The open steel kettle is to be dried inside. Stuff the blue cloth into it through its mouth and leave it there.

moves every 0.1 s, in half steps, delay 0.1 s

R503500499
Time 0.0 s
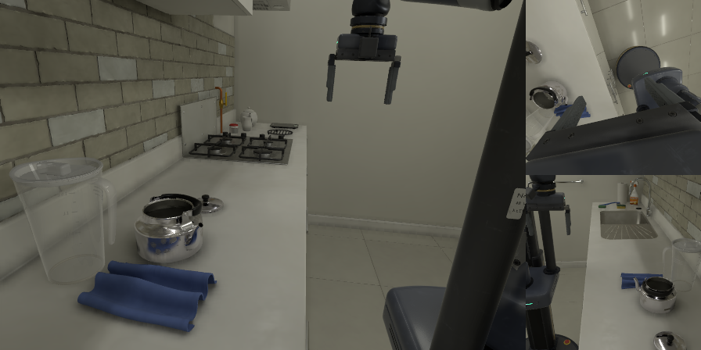C518 R550513419500600500599500486110e603463353

R490508493501494503500
R470522482505486504500
R448536471509478505500
R432548462512470508500
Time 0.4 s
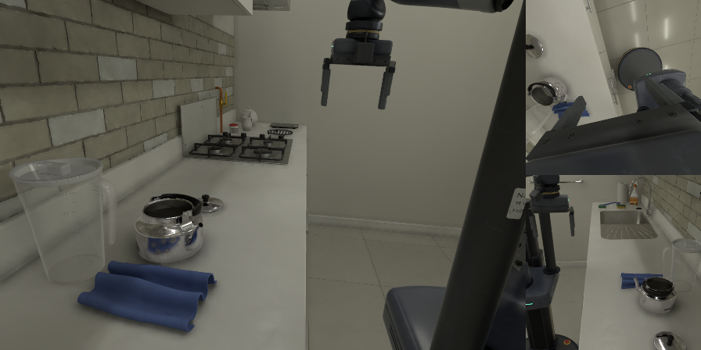C518 R546516417498600502600502493110e603463352

R425552458514466510500
R423552457514466510500
R421554457512466510500
R423556457512466510500
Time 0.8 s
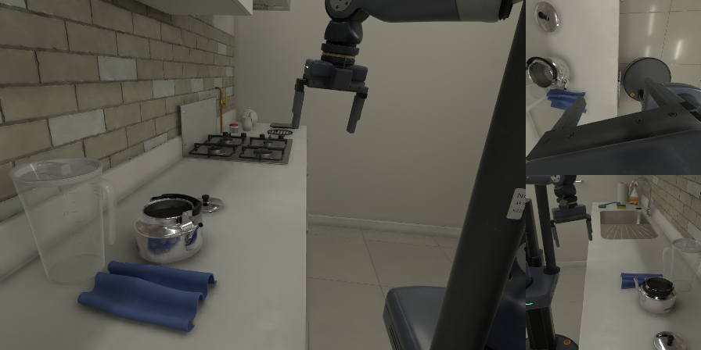C518 R529528407490599511598508519110e603463351

R423554457514466510500
R420554454514466510500
R422554455512466510500
R419554456512464510500
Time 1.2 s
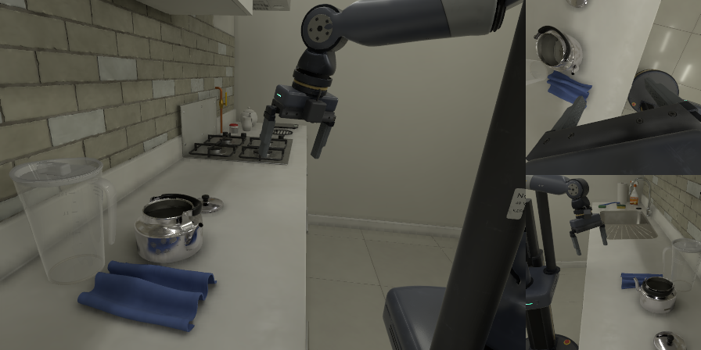C518 R511540397480597516589511544110e599463352

R421554457514466510500
R422554455514466510500
R420554454512466510500
R420554454512466510500
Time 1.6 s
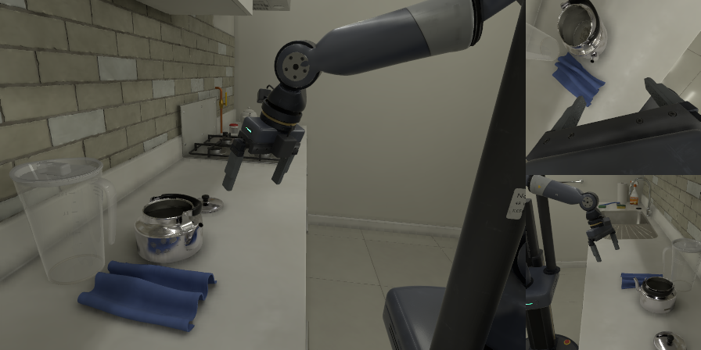C518 R494552387469593519574511567110e589464354

R422552455514466510500
R422552455514464510500
R421556459512464510500
R423558466512466510500
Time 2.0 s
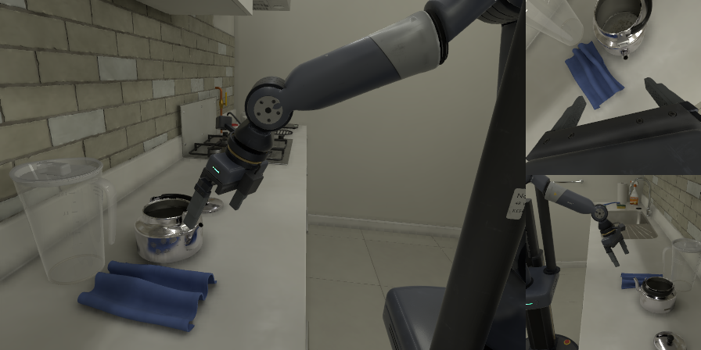C518 R476564377458589518553508584110e575468354

R424560474514466510500
R428566484514466510500
R437562493512470510500
R453550502508476509500
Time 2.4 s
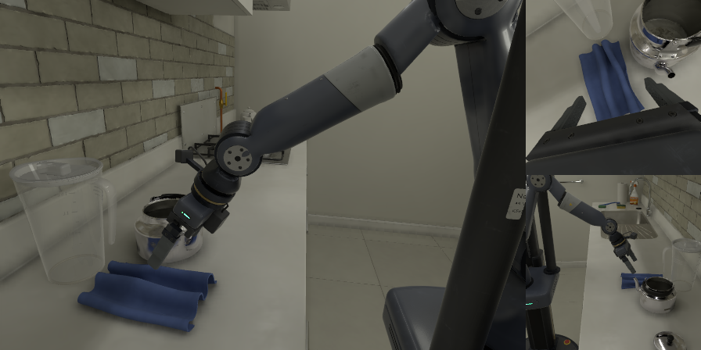C518 R460578372448584514530502595110e559475355

R471532506505484506500
R490514505
hold
R502498501
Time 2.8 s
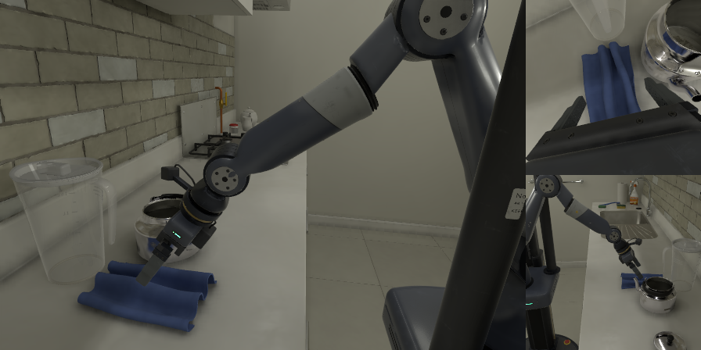C518 R455584372444582512521500598110e552480357

hold
hold
R503498499
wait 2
R502500501
R496516499
R489536496
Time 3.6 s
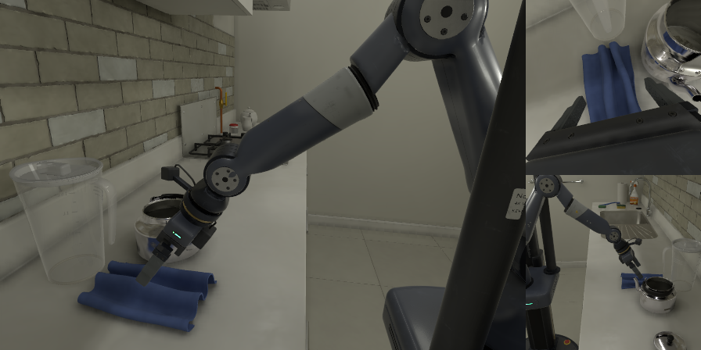C518 R454584372444582512521500598110e552480357

R483550495500498500500
R480554496
R487546496
R494532498
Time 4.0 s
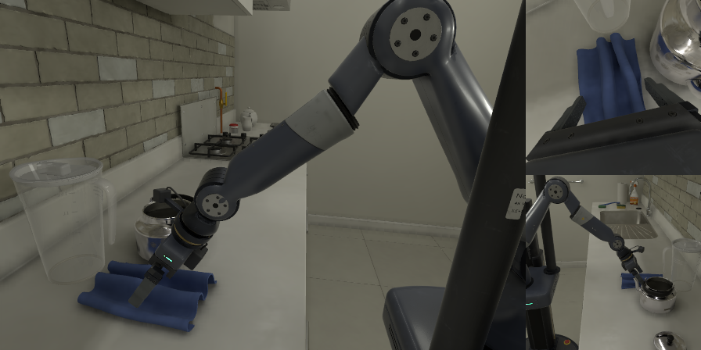C518 R450596371444582511520500598110e544486357

R500526500
R500522500
R504516501
hold
